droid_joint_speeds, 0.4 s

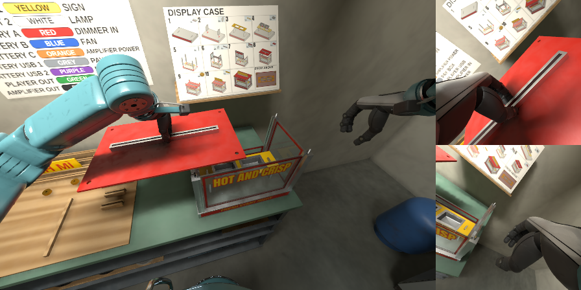R joints 69 79 -45 122 73 -82 40, 440 -360 370, 0 0 -100, 100 0 0, 36, tips 15 21 124, 21 72 125, 4 72 126. L joints 75 34 -58 121 48 -111 75, 467 149 340, -1 0 -100, -99 -17 1, 12, tips 16 -33 124, 20 -61 125, 4 -60 126. Torso joints 404. Base. Head 0 45. Camera 121 0 643, 71 0 -70, 0 -100 0

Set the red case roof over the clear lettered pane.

[-0.01, 0.00, 0.00, 0.00, -0.01, 0.00, 0.00, 0.63, 0.000, 0.000, 0.000, 0.000, 0.000, 0.000, 0.000, 0.000, 0.000, 0.60, -0.64, -0.74, -0.67, 0.21, 0.29, 0.53, 1.00, 0.000, 0.000, 0.000, 0.000, 0.000, 0.000, 0.000, 0.000, 0.000, 0.002, 0.000, 0.000, 0.000, 0.00, 0.00]
